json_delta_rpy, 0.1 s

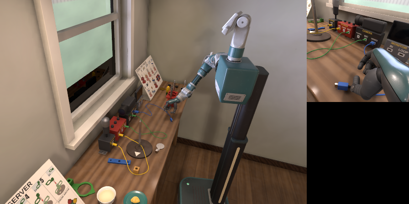R 352 -263 53, 17 54 -82, 94 16 30, 8, tips 18 30 106, 18 64 108, 7 44 74, -10 40 66, -21 39 60. Base. Camera 409 1136 1006, 4 -85 -52, -99 -8 6

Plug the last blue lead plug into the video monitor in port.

{"arm": {"position": {"x": -0.3, "y": -0.6, "z": -0.3}, "rotation": {"roll": -0.1, "pitch": -0.1, "yaw": 0.4}}}
